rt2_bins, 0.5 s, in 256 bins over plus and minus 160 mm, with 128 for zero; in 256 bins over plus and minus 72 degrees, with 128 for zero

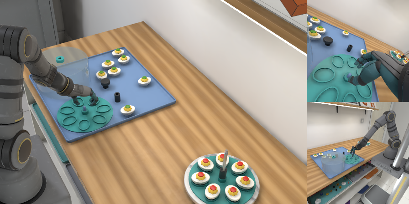R 372 283 65, 12 25 -96, 91 -42 0, 36, tips 12 15 105, 20 64 105, 6 63 106. Base. Camera 11 -833 1021, 38 67 -64, 87 -50 0

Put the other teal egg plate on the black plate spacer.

0 128 129 127 128 128 128 140 128 128 128 128 128 128 128 128 128 128 128 128
